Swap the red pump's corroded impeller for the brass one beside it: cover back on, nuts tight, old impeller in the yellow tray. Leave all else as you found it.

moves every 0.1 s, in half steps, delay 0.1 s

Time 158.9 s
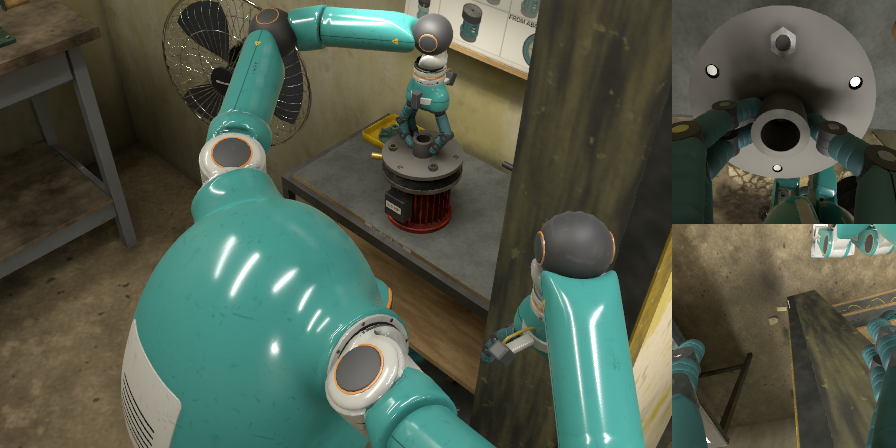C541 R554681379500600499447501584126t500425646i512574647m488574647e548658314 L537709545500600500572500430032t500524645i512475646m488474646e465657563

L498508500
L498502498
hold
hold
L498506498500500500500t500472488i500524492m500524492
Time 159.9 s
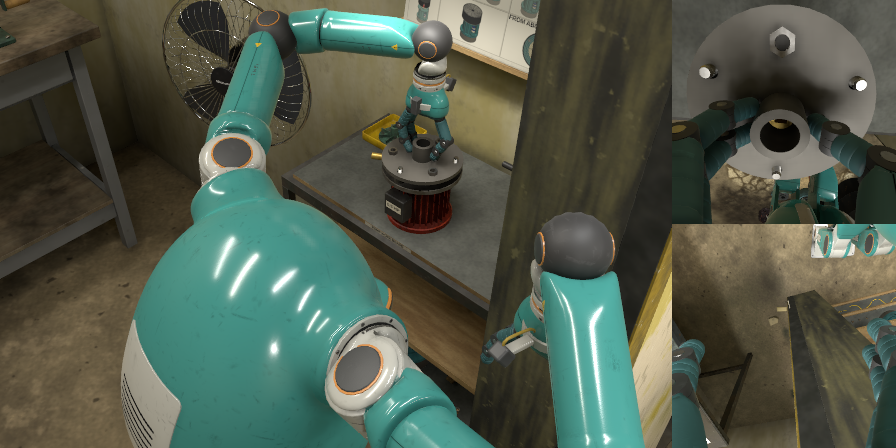C541 R554681379500600499447501584126t500425646i512574647m488574647e548658314 L537711545500600500572500430038t500527645i512472647m488471646e465657563

Lt500509500i500492500m500492500
Li500494500m500495500
Lt500505501
Lt500502501
L500496500
L500476500
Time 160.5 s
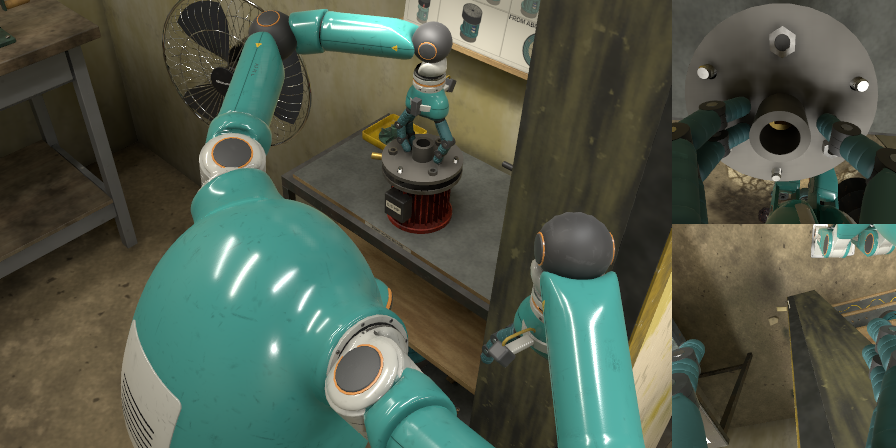C541 R554681379500600499447501585126t500425646i512574647m488574647e548658314 L537711545500600500572500430053t500536646i512466647m488466646e465657563

L500456500
L500452500
L500460500
L500476500
hold
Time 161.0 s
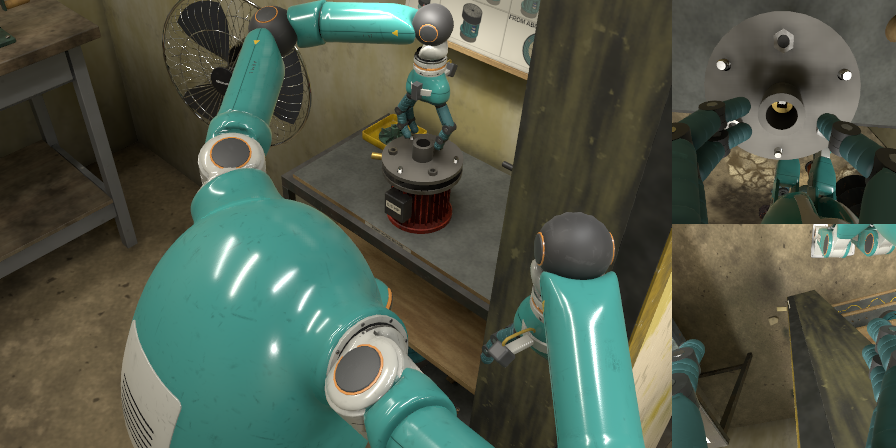C541 R554681379500600499447501584126t500425646i512574647m488574647e548658314 L537701545500600500572500430053t500536646i512466647m488466646e465654562

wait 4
L500502500
hold
hold
hold
Lt500502501i500497501m500497501
Lt500512503i500488503m500488503
